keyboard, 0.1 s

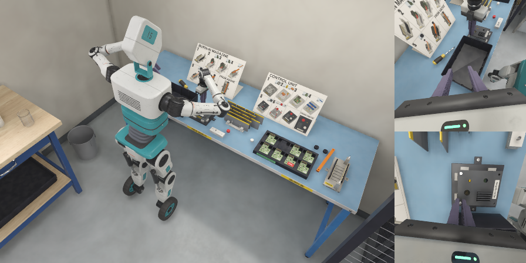R 98 1447 1592, 0 100 1, -64 1 -77, 8. L -223 1254 1695, 58 82 0, 0 0 -100, 48. Base. Camera 1505, 3 74 67, 100 -4 0

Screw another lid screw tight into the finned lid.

R> z15
